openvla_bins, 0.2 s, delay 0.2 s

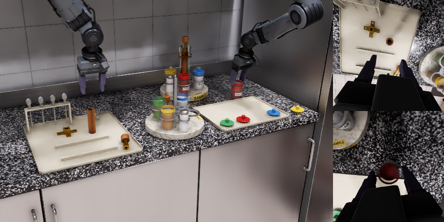R 333 -147 1843, -18 81 56, 75 -26 61, 66. L -266 -82 1408, -10 83 56, 90 -17 40, 59. Base. Camera 1522, 1 -92 -39

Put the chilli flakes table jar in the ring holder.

128 131 129 128 128 128 179 128 128 128 128 128 128 159 128 128 128
